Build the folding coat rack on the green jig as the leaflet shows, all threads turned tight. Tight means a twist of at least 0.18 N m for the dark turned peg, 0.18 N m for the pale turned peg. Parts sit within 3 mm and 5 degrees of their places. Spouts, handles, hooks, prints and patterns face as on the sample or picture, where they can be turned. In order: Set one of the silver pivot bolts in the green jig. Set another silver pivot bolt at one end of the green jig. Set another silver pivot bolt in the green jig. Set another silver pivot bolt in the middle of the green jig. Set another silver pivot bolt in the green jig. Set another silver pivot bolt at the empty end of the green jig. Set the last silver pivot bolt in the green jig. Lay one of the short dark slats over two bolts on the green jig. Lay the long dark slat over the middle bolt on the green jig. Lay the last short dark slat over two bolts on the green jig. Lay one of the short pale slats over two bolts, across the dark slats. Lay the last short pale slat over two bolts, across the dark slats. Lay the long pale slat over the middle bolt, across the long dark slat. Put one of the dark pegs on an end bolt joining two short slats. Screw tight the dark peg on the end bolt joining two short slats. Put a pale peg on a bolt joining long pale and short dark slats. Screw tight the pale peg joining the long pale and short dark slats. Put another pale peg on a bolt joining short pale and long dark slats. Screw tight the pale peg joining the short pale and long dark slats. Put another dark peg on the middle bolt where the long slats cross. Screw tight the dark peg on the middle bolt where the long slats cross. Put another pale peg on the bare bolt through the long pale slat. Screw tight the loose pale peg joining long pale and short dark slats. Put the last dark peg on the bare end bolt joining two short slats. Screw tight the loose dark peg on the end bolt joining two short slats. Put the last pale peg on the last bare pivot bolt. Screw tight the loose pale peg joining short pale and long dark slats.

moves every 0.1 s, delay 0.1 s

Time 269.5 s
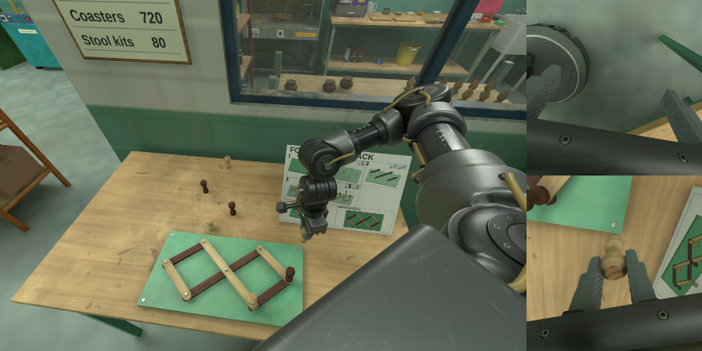C546 R532662341500600500469500595025e583567360 L369657233500600500437500578110e350558184

R445500497500471500500
R449499497500473500500
R456499498500477500500
R468499499500483501500
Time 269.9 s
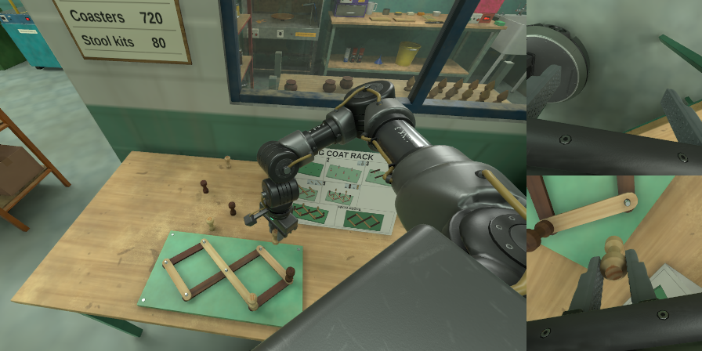C546 R508662340500600500431500572025e555568364 L369657233500600500437500578110e351558184

R480500499500489501500
R491500499
R498500500500499500500
R500500500
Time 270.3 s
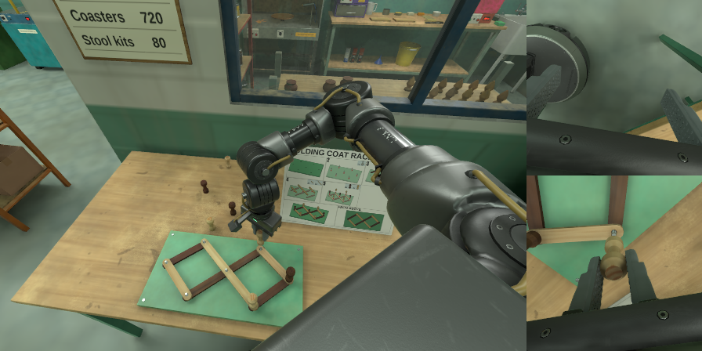C546 R500662340500600500421500562025e549568364 L369657233500600500437500578110e350558184

hold
hold
R501507500
R501515499
